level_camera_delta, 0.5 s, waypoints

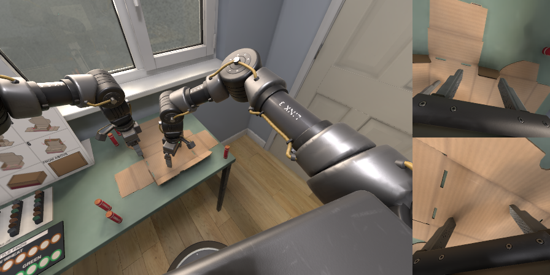R -148 570 411, -12 99 3, -25 0 -97, 109. L -299 501 401, 1 100 0, -58 0 81, 72. Base. Camera 1386, 0 74 67, 100 0 0

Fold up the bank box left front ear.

R500514501500500499501 L497527505500500500500 B500500500
